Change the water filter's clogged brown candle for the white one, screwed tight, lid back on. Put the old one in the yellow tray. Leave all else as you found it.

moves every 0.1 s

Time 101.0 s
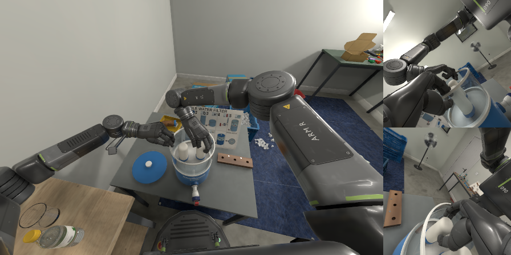C549 R510617325514598485567480429045t516517624i524577626m507577625r490541561l478540556e547548316 L477614324564577498423564503001t515463624i524446625m506447625r490457556l478458551e382585269 E496546

R500499498500442499500r500499505l500500502e482484496
R500499498500442500500e493489498
R500499497500443500500
R500499497501443500500l501500501e502478497
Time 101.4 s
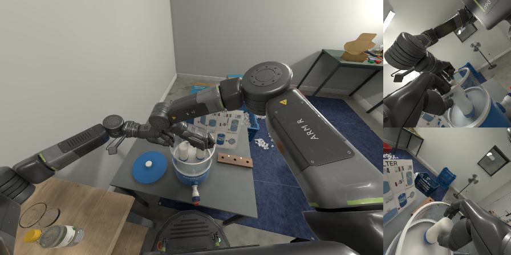C549 R510617325521598499598479498045t515517624i524577626m507577625r490540566l478540558e543542315 L477614324564577498423564503001t515463624i524446625m506447625r490457556l478458551e382585269 E496546

R500498497501443500500e503470495
R501499497500443500500
R501499497500443500500l500499501
R502500497500443500500e529481497
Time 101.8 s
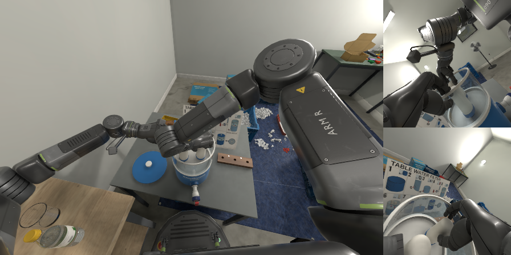C549 R510617325515598514571479568045t515517624i524577626m507577625r490540566l479539559e547531313 L477614324564577498423564503001t515463624i524446625m506447625r490457556l478458551e382585269 E496546

R502499497500443500500e548497500
R502498497500443500500e561500498
R503499498500443501500l501500500
R502498498500442501500e581501483
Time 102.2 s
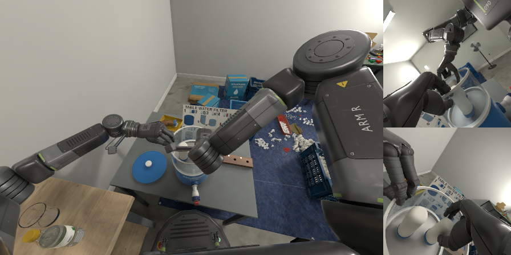C549 R509616324501598520502480598045t515517624i524577626m507577625r490540566l478539559e568528311 L477613324564577498423564503001t515463624i524446625m506447625r490457556l478458551e382585269 E496546

R503499497500443501500e595520474
R504499499501448501500e593532467 Lt501485494
R505499501501456501500e570528467
R502498502501469501500e542518477
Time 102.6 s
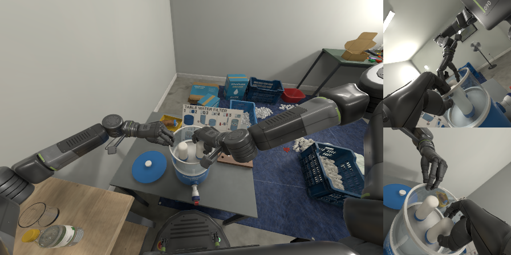C549 R509616323488598516438480576045t515517624i524577626m507577625r490540566l479539559e600536301 L477613324564577498423564503001t515463624i524446625m506447625r490457556l478458551e381585269 E496546

R501496502501484502500
hold
hold
hold
